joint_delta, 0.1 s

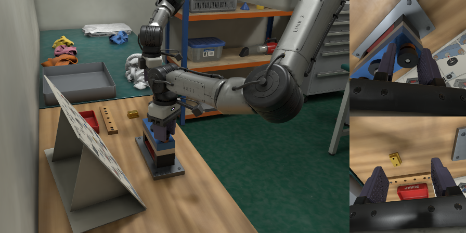R joints 7 56 -50 124 39 -82 63, 284 -278 166, 0 0 -100, 13 99 0, 70. L joints 39 21 -82 97 42 -85 16, 377 35 130, 0 0 -100, 86 52 1, 37. Torso joints 576. Base. Camera 746 820 633, -40 -79 -46, -89 45 2

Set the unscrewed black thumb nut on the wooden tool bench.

L551504433498540538250500
